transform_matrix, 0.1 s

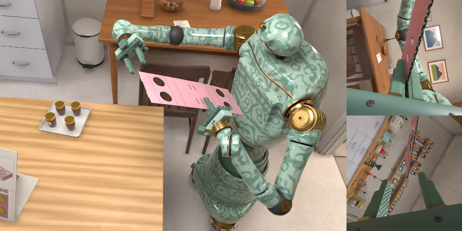R 607 -112 466, 0 100 0, -71 0 71, 45. L 378 36 371, 0 -100 0, -42 0 91, 2. Base. Camera 860 709 1225, -30 -57 -76, -93 34 11
right matrix: -0.706 -0.708 -0.003 0.607 -0.003 -0.002 1.000 -0.112 -0.708 0.706 -0.001 0.466; gripper: 0.045
left matrix: 0.907 -0.420 0.004 0.378 0.005 0.001 -1.000 0.036 0.420 0.907 0.003 0.371; gripper: 0.002
base: 0.000 0.000 0.000

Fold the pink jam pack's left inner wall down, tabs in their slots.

right matrix: -0.704 -0.710 -0.003 0.605 -0.003 -0.002 1.000 -0.106 -0.710 0.704 -0.001 0.466
left matrix: 0.908 -0.420 0.004 0.378 0.005 0.000 -1.000 0.036 0.420 0.908 0.002 0.371; gripper: 0.000
